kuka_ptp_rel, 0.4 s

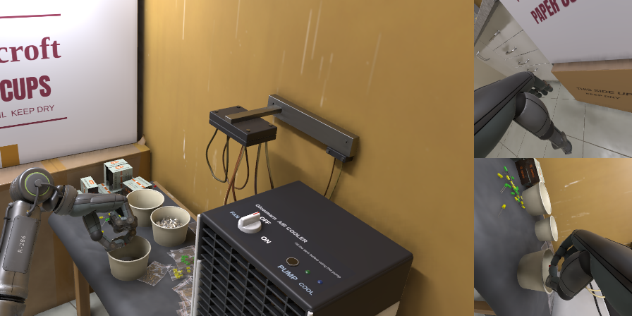R joints -1 6 133 -48 -97 -1, 418 -474 67, -21 -62 -75, 85 -50 18, 0, tips 21 46 128, 23 63 130, 8 53 77, -12 51 69, -26 49 62. L joints 5 65 144 50 -89 48, 448 408 184, 0 0 -100, -100 0 0, 114, tips 18 13 147, 25 -124 148, 5 -125 149, -15 -125 145, -33 -123 122. Torso joints 339. Camera -507 -772 807, 88 7 -46, 13 -99 9

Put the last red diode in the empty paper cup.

R: PTP_REL {A1 0.16, A2 0.13, A3 -0.01, A4 0.07, A5 -0.19, A6 -0.04}
R: GRIP(5.4)
R: SET_thumb({thumb_x -0.1, thumb_y -7.1, thumb_z 0.1})
R: SET_index({index_x -1.0, index_y 8.1, index_z 0.1})
R: SET_middle({middle_x 0.0, middle_y 0.0, middle_z 7.1})
R: SET_ring({ring_x 0.2, ring_y -2.3, ring_z 5.1})
R: SET_little({little_x -1.0, little_y -1.2, little_z 3.2})
